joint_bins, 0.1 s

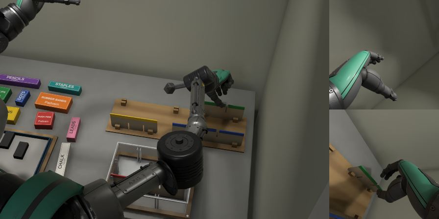R joints 89 31 -103 53 60 -41 14, 725 -293 108, 16 -43 -89, 94 33 1, 35, tips 15 22 124, 23 71 126, 6 72 125, -10 40 66, -21 39 60. L joints 42 1 -19 131 0 -64 96, 502 32 555, 58 -81 12, -78 -59 -23, 96, tips 15 12 123, 21 -106 124, 4 -106 125, -13 -107 122, -28 -104 102. Torso joints 300. Camera -200 -545 1158, 58 28 -76, 45 -89 2

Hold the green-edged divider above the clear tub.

127 127 129 126 126 130 132 92 128 128 128 128 128 128 128 128 128 128 128 128 128 128 128 128 128 128 128 128 128 128 255 128 128 128 128 128 128 128 128 128 128 128 128 128 128 128 128
